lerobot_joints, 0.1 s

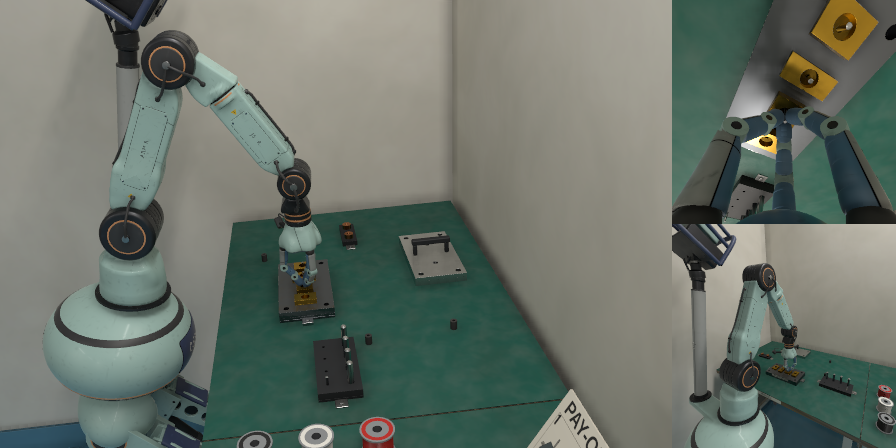R joints 0 6 131 3 33 -4, 320 6 55, -2 2 -100, 100 3 -1, 3, tips 0 -9 147, 9 5 147, -7 4 147. Torso joints 188. Base. Camera 369 -1341 817, 2 91 -42, 100 -6 -7
{"j1.pos": 0.1, "j2.pos": 6.4, "j3.pos": 131.0, "j4.pos": 2.5, "j5.pos": 32.8, "j6.pos": -3.7, "grip.pos": 2, "thumb_x.pos": 0.0, "thumb_y.pos": -8.6, "thumb_z.pos": 146.7, "index_x.pos": 9.4, "index_y.pos": 5.4, "index_z.pos": 146.6, "middle_x.pos": -7.4, "middle_y.pos": 4.3, "middle_z.pos": 146.6, "t1.pos": 187.9, "forward.pos": 0.0, "left.pos": 0.0, "turn_left.pos": 0.0}

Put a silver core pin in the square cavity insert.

{"j1.pos": 0.1, "j2.pos": 6.0, "j3.pos": 130.9, "j4.pos": 2.5, "j5.pos": 33.3, "j6.pos": -3.7, "grip.pos": 8, "thumb_x.pos": 0.0, "thumb_y.pos": -14.6, "thumb_z.pos": 146.6, "index_x.pos": 14.4, "index_y.pos": 7.9, "index_z.pos": 146.5, "middle_x.pos": -12.4, "middle_y.pos": 7.3, "middle_z.pos": 146.6, "t1.pos": 187.8, "forward.pos": -0.2, "left.pos": -0.1, "turn_left.pos": 0.0}
